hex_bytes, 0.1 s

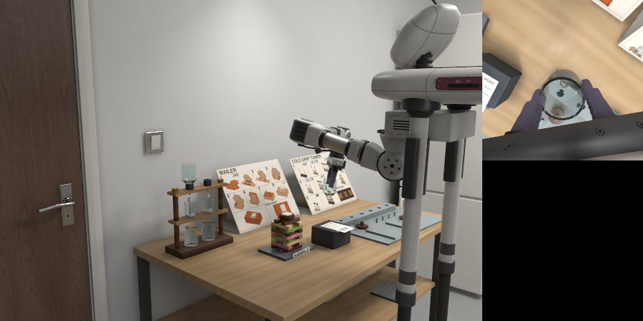R 395 437 1938, -20 98 0, 0 0 100, 55. Base. Camera 1419, 0 17 99, 100 1 0

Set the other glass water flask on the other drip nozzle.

9257AE7BC800800800966800800800
